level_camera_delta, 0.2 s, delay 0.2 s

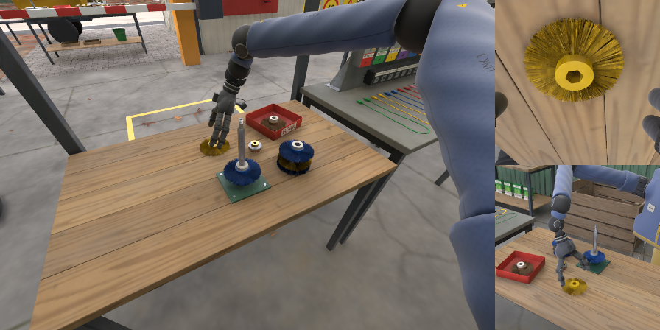R -138 456 688, -42 89 -16, 26 -5 -96, 140, tips 0 -82 176, 15 81 178, -15 80 178. Camera 535, 0 68 73, 100 0 0

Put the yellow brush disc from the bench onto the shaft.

R496504498500499501499t500501500i500500499m500501500
